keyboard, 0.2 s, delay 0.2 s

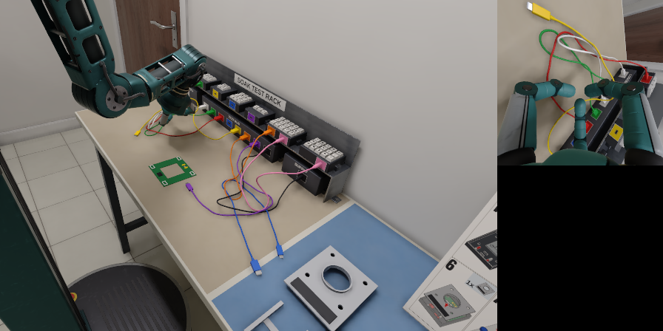R -205 480 890, -21 75 62, 43 -50 75, 17, tips 0 -17 136, 14 8 137, -15 9 137. Base. Camera 554, 6 60 80, 100 -9 0

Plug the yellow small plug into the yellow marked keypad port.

> a20 r2 s1 i3 q15 l3
